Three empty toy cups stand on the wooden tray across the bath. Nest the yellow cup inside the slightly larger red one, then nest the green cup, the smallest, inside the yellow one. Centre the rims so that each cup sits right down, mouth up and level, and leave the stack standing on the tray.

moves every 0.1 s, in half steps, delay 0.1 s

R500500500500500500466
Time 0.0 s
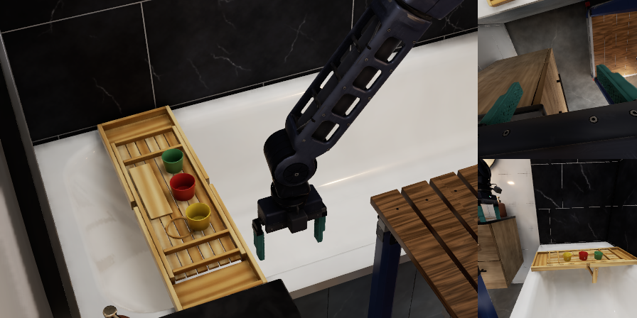C542 R512790507500600500593500536110e590634524

R495504509
R487510523
R470522549
R456532574
R443542596
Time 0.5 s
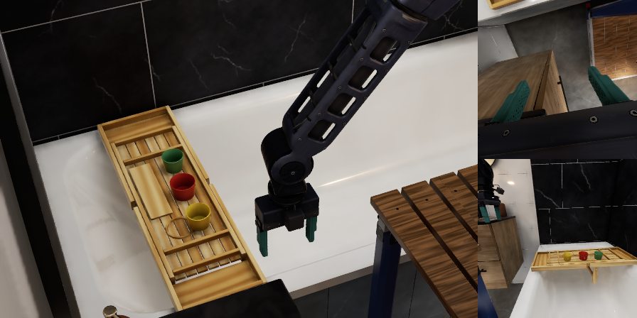C542 R511791510500600500593500536076e588635525

R438546604
R435548610
R437548610
R436548612
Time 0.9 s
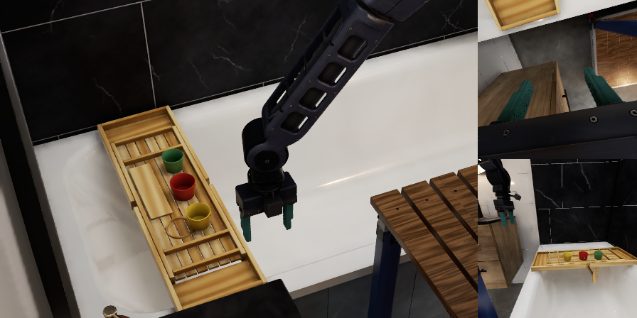C542 R500799527500600500593500536076e577641532

R435548610
R434548612
R435548610
R437548610
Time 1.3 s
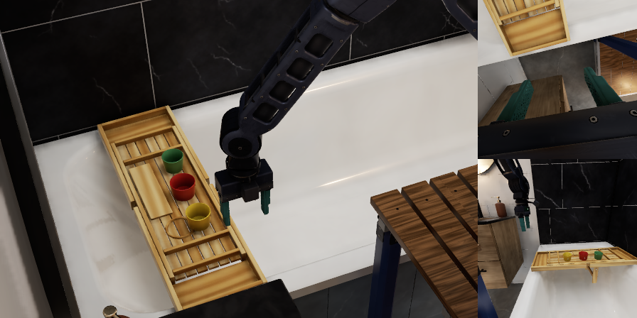C542 R489807546500600500593500536076e565649542

R435548610
R435548610
R435548610
R437550608
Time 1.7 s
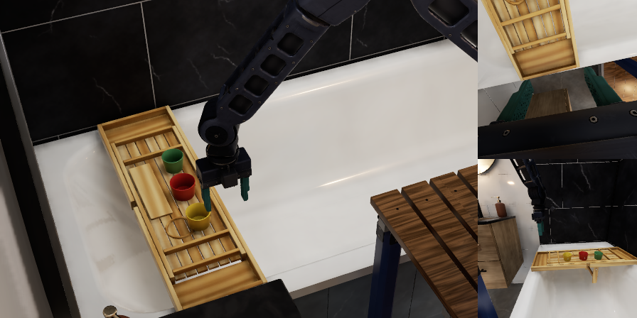C542 R478815565500600500593500536076e556659553

R437552608
R438558606
R439562603
R447568590
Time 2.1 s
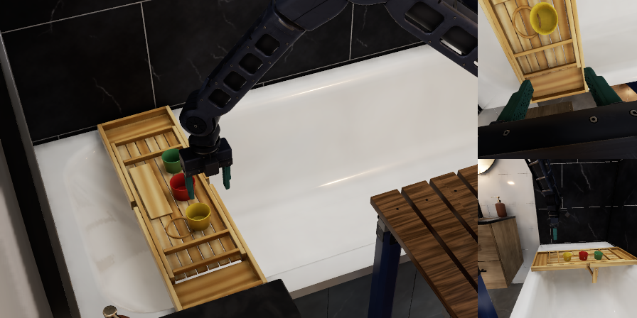C542 R467824584500600500593500536076e547672565

R457570572
R473564548
R483552528
R492532512
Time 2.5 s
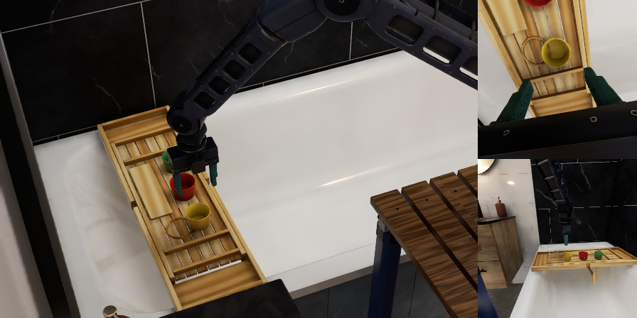C542 R459836598500600500593500536076e540685574

R497516503
hold
hold
R500502500
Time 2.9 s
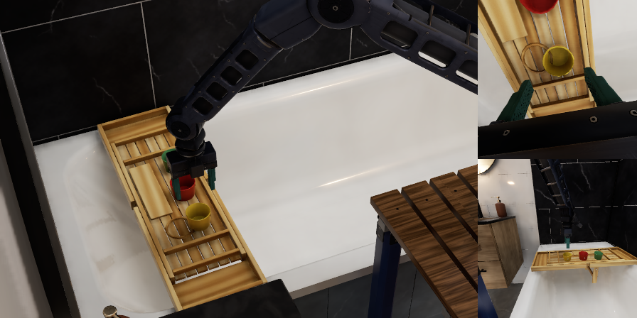C542 R458841599500600500593500536076e539689575

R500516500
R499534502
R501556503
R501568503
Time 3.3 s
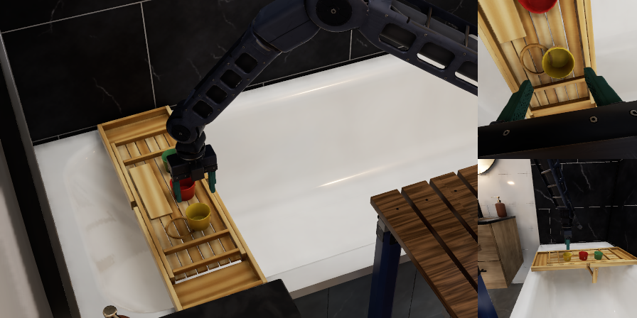C542 R458844599500600500593500536076e538691575

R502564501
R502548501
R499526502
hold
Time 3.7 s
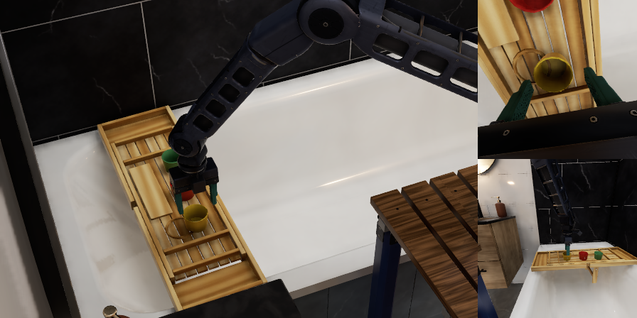C542 R459854600500600500593500536076e535698576

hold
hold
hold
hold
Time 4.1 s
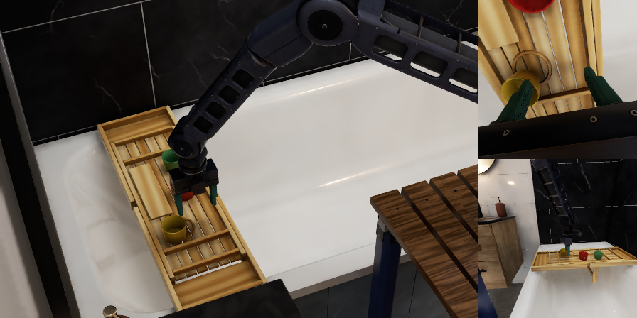C542 R458855600500600500593500536076e534699576

R490500493
R478500483
R459498469
R448498459
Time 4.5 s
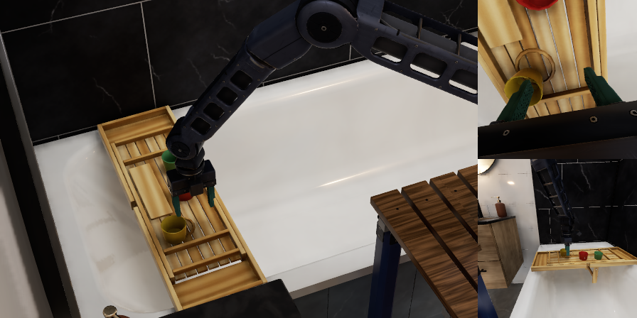C542 R456855598500600500593500536076e534700576

R442498457
R445498460
R457500470
R469500478
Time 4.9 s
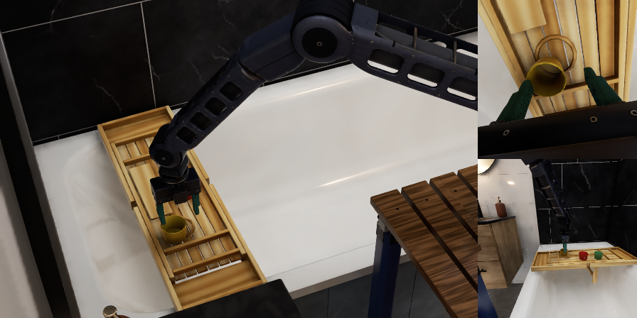C542 R447855591500600500593500536076e531705571

R485498489
hold
hold
hold
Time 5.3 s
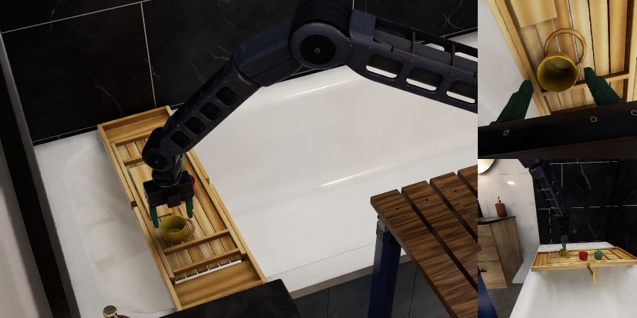C542 R444854589500600500593500536076e530707568

R498514499
R498526499
R498536499
R500532500
R500520500
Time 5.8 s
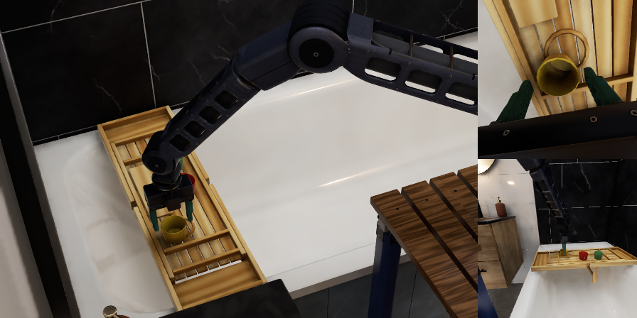C542 R444858589500600500593500536076e529710569

hold
hold
hold
R502500501500500500497
R500500500500500500497
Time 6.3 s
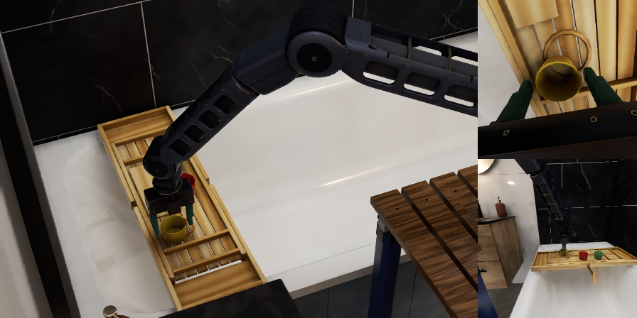C542 R444860589500600500593500536076e529712569

hold
R500500500500500500497
hold
R500500500500500500497
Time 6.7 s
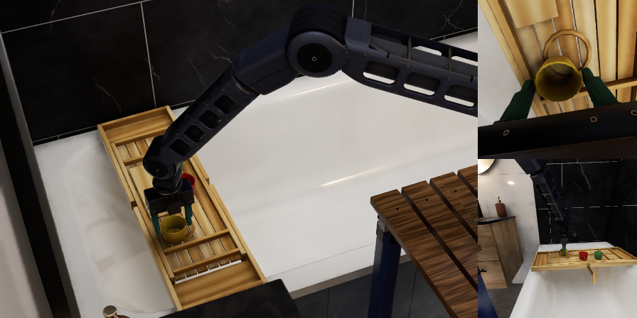C542 R444861589500600500593500536070e529712569

hold
R500500500500500500497
hold
R500500500500500500497
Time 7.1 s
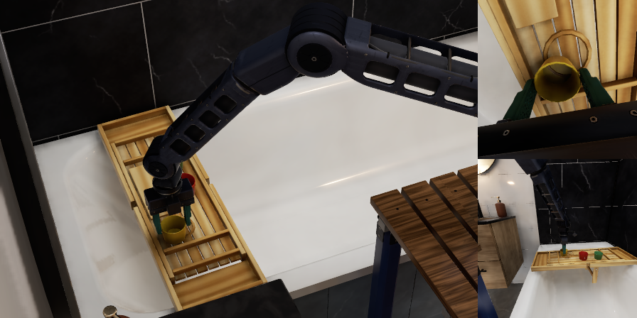C542 R444861589500600500593500536064e528712569

R500498500
R500498500500500500497
R500490500500500500497
R500476500500500500497
R500450500500500500497
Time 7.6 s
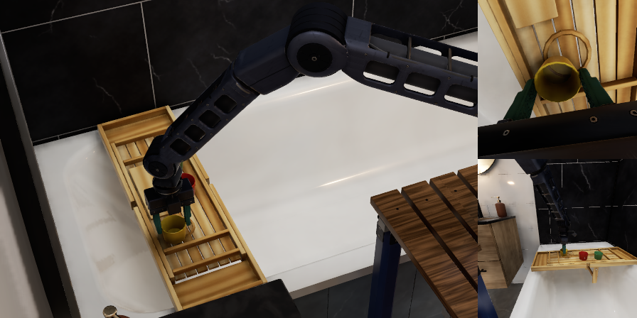C542 R444860589500600500593500536063e529712569

R500422500500500500497
R500414519500500500497
R505432552500500500497
R508462588500500500497
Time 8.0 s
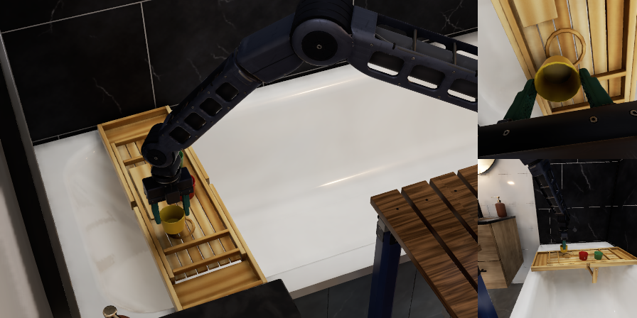C542 R444849590500600500593500536063e531704568

R511484612500500500497
R509496620500500500497
R511500621500500500497
R509502612500500500497
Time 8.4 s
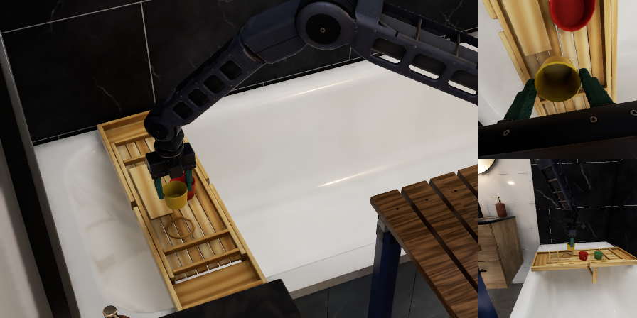C542 R445845606500600500593500536063e534702578

R510506597500500500497
R506510575500500500497
R506516550500500500497
R502512528500500500497
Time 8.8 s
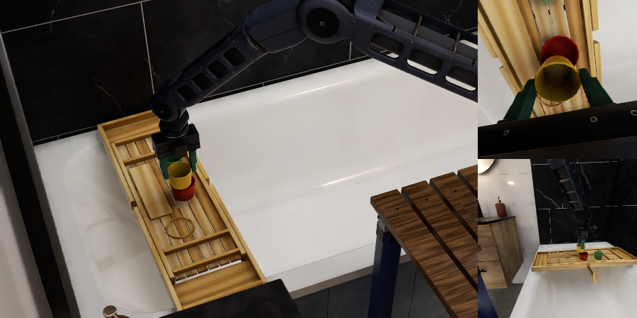C542 R447846624500600500593500536063e536706588

R502510513500500500497
R501504504500500500497
R500500500500500500497
R500500500500500500497
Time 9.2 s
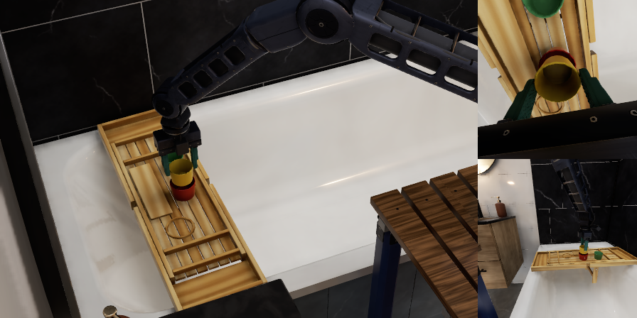C542 R447847628500600500593500536063e536708591

R500498500500500500497
R500500500
hold
R499502497
R499504497
R500510500
R500512500500500500497
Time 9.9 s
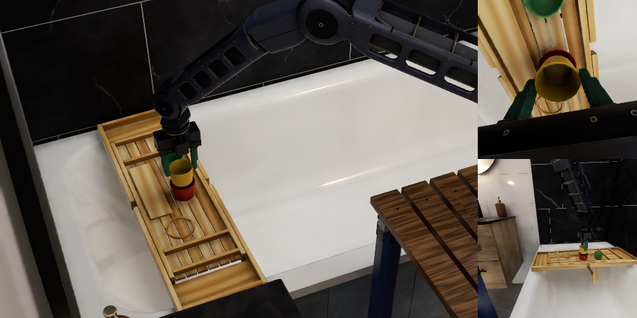C542 R447848627500600500593500536063e536708591

R500514500
R500514500
R500514500
R500514500
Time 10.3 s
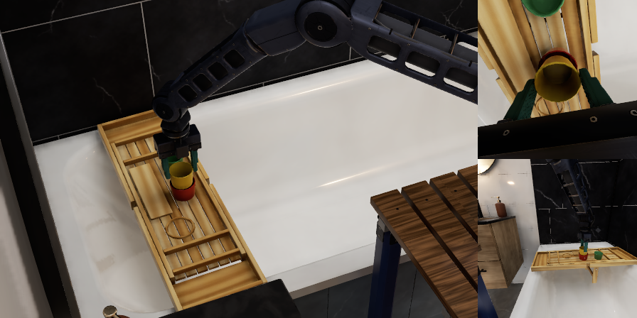C542 R447850627500600500593500536063e535710591

R500514500
R500514500
R500514500
R500514500
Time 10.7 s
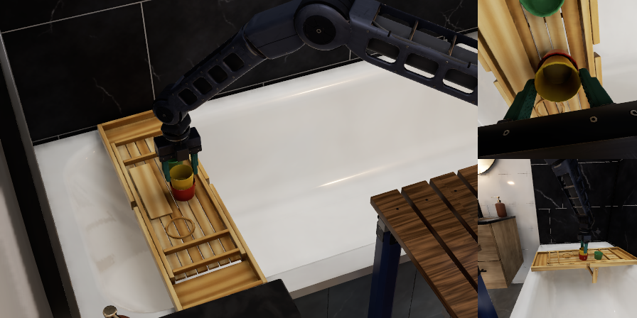C542 R447853627500600500593500536063e535712591

hold
R500500500
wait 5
R500500500500500500515
hold
hold
hold
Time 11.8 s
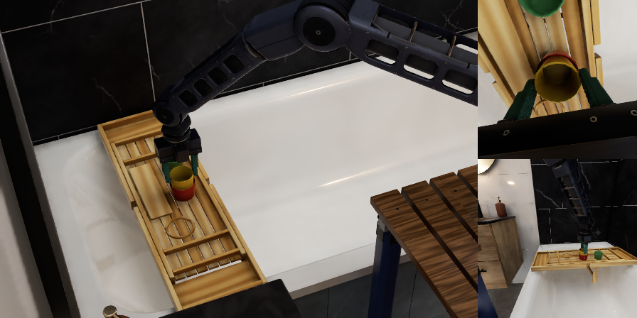C542 R447853627500600500593500536063e534713591

hold
hold
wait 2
R498486506500500500494
R495474515
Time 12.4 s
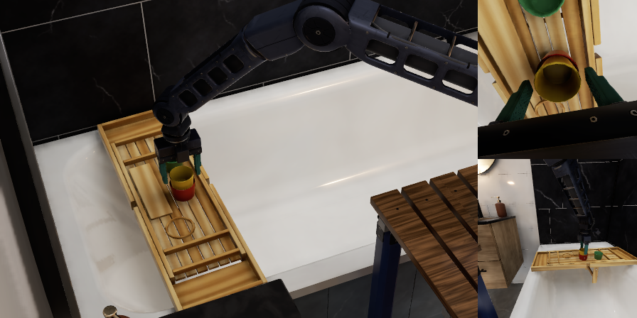C542 R447854627500600500593500536078e534713591

R487470542
R479480567
R472496590
R470510596
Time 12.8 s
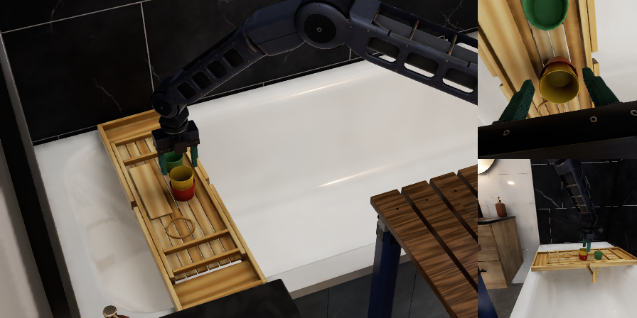C542 R445850633500600500593500536072e535713594

R472516590503500499500
R477518575
R483514555
R488510538
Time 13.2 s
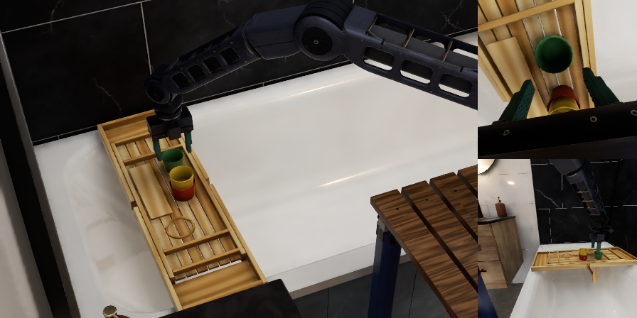C542 R440851649501600500593499536072e535726601

R494504521
hold
hold
hold
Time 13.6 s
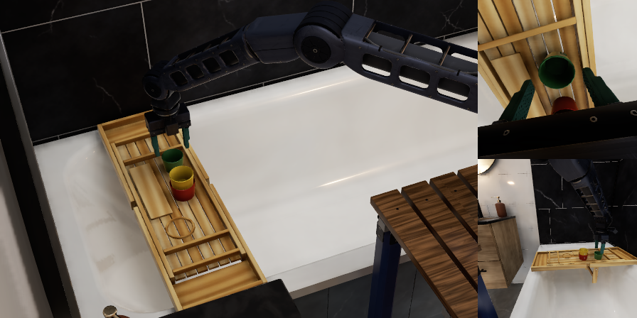C542 R439853654501600501593499536072e535732604

R500512500
R498524499
R497536501
R499536502
R499530502
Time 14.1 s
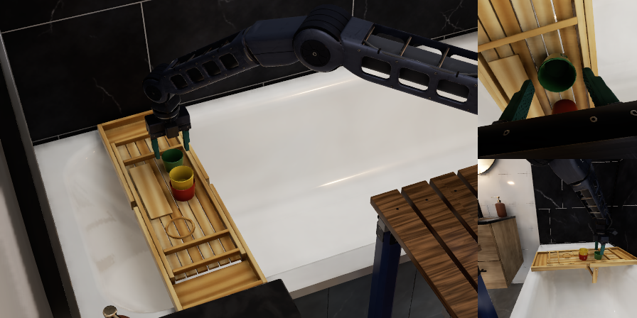C542 R439856654501600501593499536072e535735604

R500524500
R501516498
hold
R500500500
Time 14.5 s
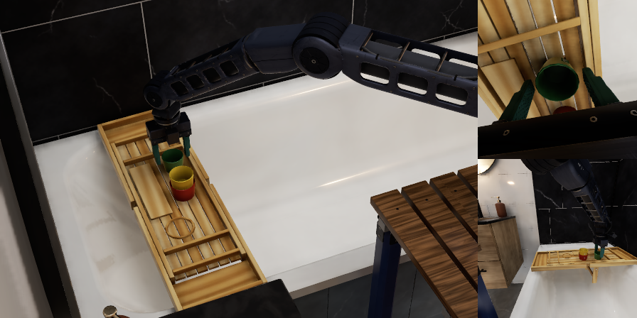C542 R439861654501600501593499536072e535739604

hold
hold
R500500500500500500497
R500500500500500500497
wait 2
R500498500500500500497
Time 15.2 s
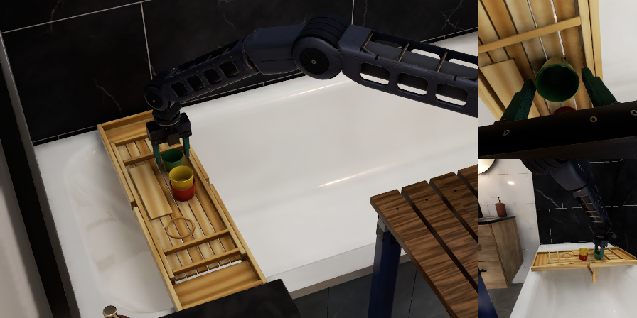C542 R439861654501600501593499536069e535739604

hold
R500498500500500500497
R500500500
R500500500500500500497
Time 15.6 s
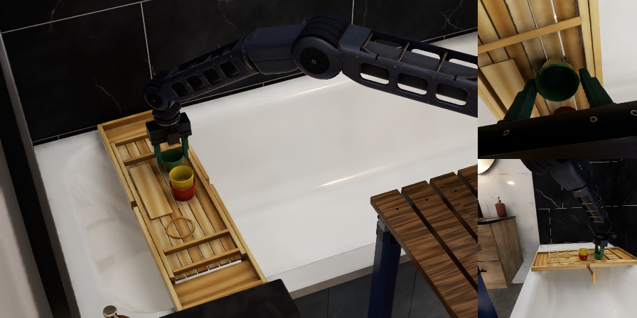C542 R439861654501600501593499536063e535739604

hold
R500500500500500500497
hold
R500500500500500500497
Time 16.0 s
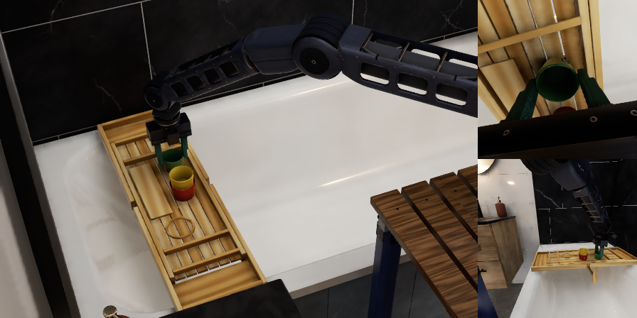C542 R439861654501600501593499536058e535739604

hold
R500490500500500500497
R500470500500500500497
R500440500500500500497
R500408500500500500497
R504394489500500500497
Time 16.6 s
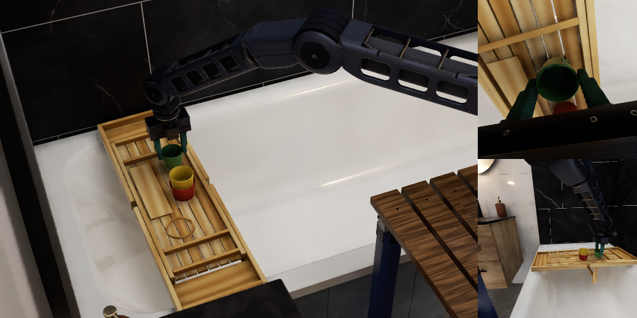C542 R439855654501600501593499536058e535736604

R509394469500500500497
R519422439500500500497
R531456407500500500497
R536486390498500499497
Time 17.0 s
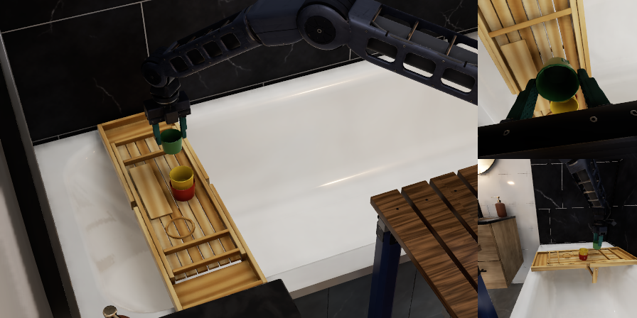C542 R441839648500600501593500536058e537718601

R536502392498500499497
R528510415498500499497
R518516441500500500497
R512516468500500500497
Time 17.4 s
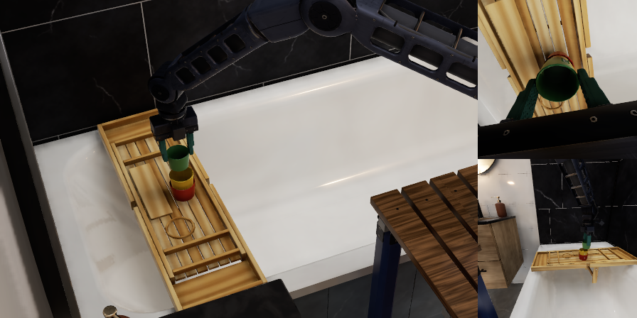C542 R446839630500600500593500536058e537704592

R505512485501500498497
R504504495501500498497
R501500498500500500497
R500498500500500500497
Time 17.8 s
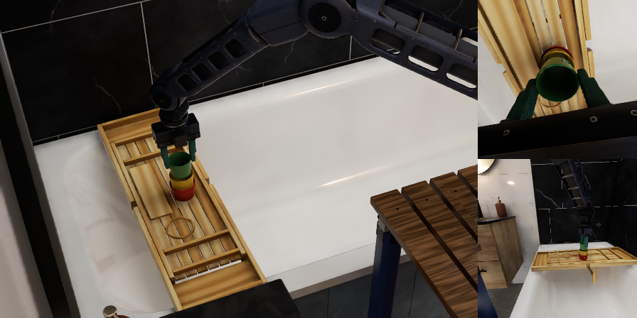C542 R447841627501600501593499536058e537703589

R500498500500500500497
R500500500500500500497
R500500500500500500497
R500502500500500500497
R500506500500500500497
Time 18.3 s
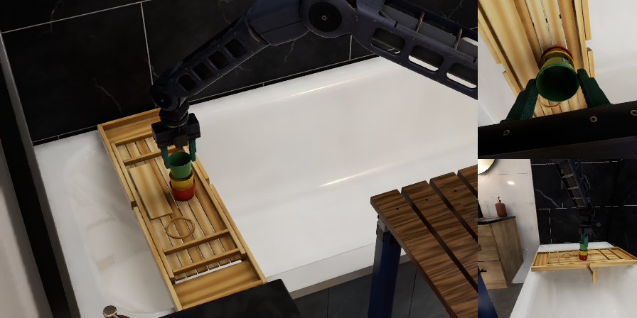C542 R447841627500600501593499536058e537703589

R500510500500500500497
R500512500500500500497
R500514500500500500497
R500514500500500500497
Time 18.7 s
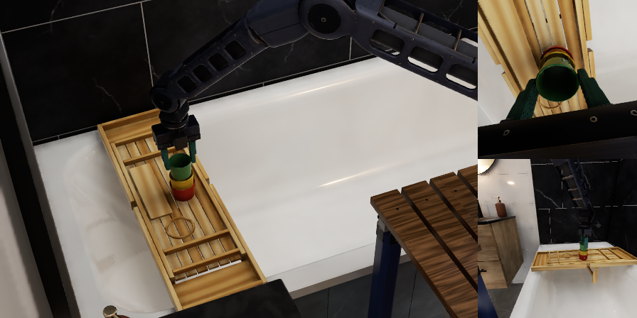C542 R447842627500600501593499536058e537704589

R499514502500500500497
R497512501500500500497
R500514500500500500497
R500514500500500500497
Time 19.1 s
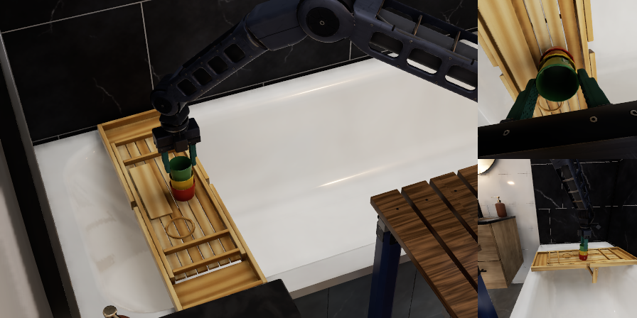C542 R447845627501600501593499536058e536706590

R500514500500500500497
R500514500500500500497
R500510500500500500497
R500504500500500500497
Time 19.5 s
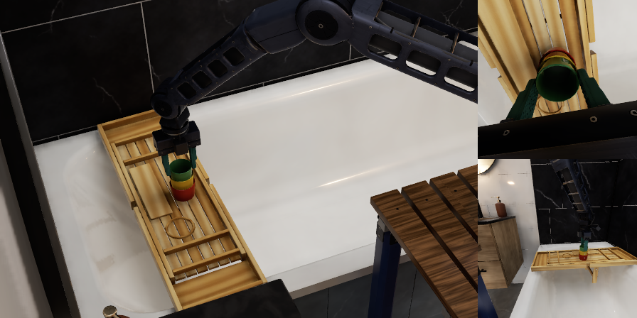C542 R447847627501600500593499536058e535708590

R500500500500500500497
R500498500500500500497
R500500500500500500497
R500500500500500500526
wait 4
